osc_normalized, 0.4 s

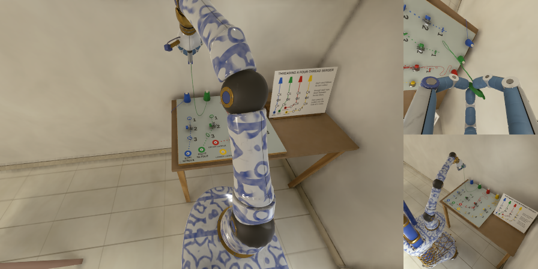R 689 120 1206, 55 0 -84, 84 -2 55, 10, tips 0 -12 132, 11 6 132, -12 6 132. Base. Head -6 51. Camera 15 142 1490, 62 -7 -78, -11 -99 0

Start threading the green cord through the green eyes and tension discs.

[0.000, 0.000, 0.000, 0.000, 0.000, 0.000, 0.90, 0.000, 0.000, 0.000, 0.000, 0.000, 0.000, 0.000, 0.000, 0.000, 0.106, 0.011, 0.000, 0.000, 0.000]
